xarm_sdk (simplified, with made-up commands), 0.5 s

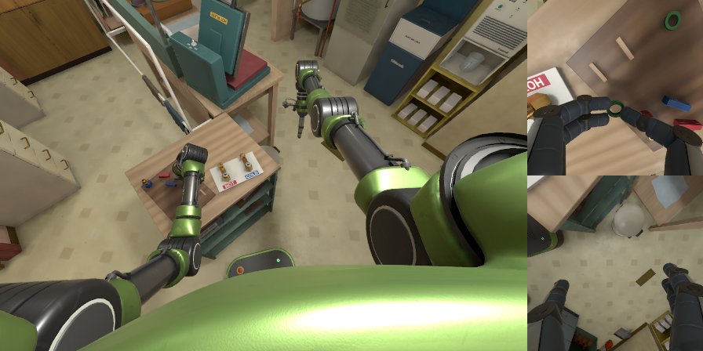R 689 -327 167, 10 -2 -100, 97 -21 10, 126, tips 0 -75 146, 12 74 147, -12 74 147. L 543 209 71, 1 1 -100, 19 98 1, 11, tips 0 15 129, 12 -13 131, -12 -14 131. Base. Camera 96 -15 919, 42 -10 -90, -23 -97 0
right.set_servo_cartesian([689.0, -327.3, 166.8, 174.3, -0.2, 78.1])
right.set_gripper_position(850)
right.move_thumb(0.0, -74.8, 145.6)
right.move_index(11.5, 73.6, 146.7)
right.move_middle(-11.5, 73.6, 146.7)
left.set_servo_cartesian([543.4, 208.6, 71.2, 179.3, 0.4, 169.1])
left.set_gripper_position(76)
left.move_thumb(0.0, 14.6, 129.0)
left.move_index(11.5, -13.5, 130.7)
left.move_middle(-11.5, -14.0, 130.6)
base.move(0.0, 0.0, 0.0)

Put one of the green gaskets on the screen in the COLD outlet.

right.set_servo_cartesian([688.9, -327.4, 166.7, 174.4, -0.2, 78.1])
left.set_servo_cartesian([561.5, 63.1, 98.1, 179.4, -0.2, 167.2])
left.set_gripper_position(0)
left.move_thumb(0.0, 11.6, 127.4)
left.move_index(11.5, -10.9, 129.5)
left.move_middle(-11.5, -11.4, 129.5)
base.move(0.1, 0.0, 0.0)
